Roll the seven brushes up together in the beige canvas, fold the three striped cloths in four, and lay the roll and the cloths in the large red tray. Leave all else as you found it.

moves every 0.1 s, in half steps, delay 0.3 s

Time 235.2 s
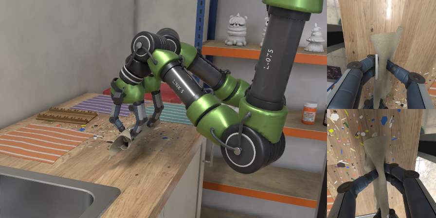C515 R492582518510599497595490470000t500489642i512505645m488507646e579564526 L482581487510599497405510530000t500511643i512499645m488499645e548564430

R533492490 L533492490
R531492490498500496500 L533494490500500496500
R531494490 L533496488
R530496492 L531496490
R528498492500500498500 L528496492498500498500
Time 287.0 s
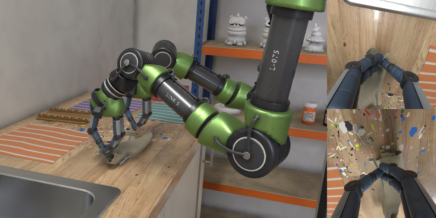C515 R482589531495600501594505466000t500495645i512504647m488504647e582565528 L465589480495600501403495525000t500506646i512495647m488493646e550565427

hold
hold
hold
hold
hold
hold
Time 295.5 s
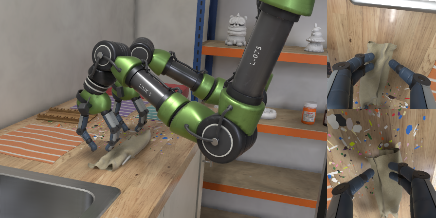C515 R479591530519598494592481466028t500477645i512522646m488522647e566562528 L463589483518598494405519524028t500523646i512478647m488478647e536562437

R478500493510496535500 L485502521510504533500
R478502493511496537500 L485506519511504537500
R482502497513496537500 L487510515513504539500
R486504497513496539500 L493512511513504539500
R492506497513496537500 L496514506513504537500
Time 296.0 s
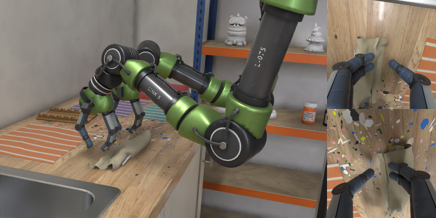C515 R474591529501600500595499468028t500477645i512522646m488522647e572563527 L459589487501600499404501527028t500523646i512478646m488478647e541563434

R498514498508496530500 L500520504508504530500
R500520498505498518500 L500524502505502518500
R500524498 L500526502
R500524500 L500524500502500504500
R500520500 L500520500
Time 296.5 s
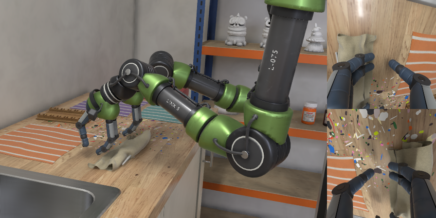C515 R470592529476597508592526471028t500477645i512522646m488522647e583565528 L457592489475597507408474528028t500523646i512478646m488478647e551565427

R502514500 L502516500
R504510500 L502510498
L504506498
R502504500
hold
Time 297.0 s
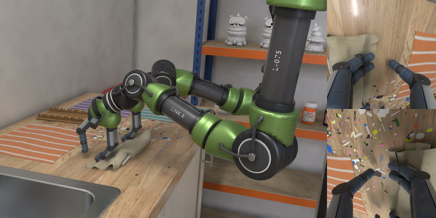C515 R470597529472596509591529472028t500477645i512522646m488522647e586565528 L456597490472595509409470528028t500523646i512478646m488478647e553565425

L500500500m500499500
hold
hold
L502500500
Lm500499500
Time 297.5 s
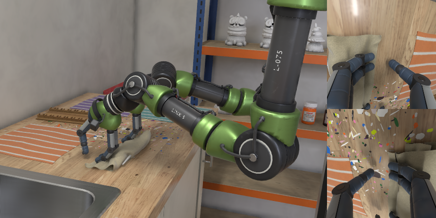C515 R470597529472596509591529472028t500477645i512522646m488522646e586565528 L456597490472595509409470528028t500523646i512478646m488479647e553565425

Ri500501500
R500500500 L500500500
R496500500 L496500500
R492500503 L490500503i500500501m500498500
R486500505 L484500505
R480500507 L480500505
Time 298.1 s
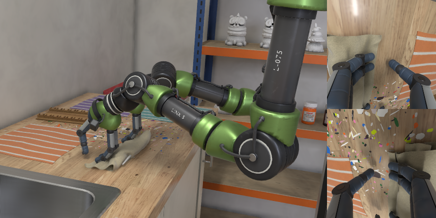C515 R470598529472596509591529472028t500477645i512522646m488522646e586565528 L456597490472596509409470528028t500523646i512478646m488479646e553565425

R478500507 L478500507
R478500505 L478500507
R478500505 L478500507
R478498507i500501501 L480500505i500498500m500500501
R478498507 L478500505
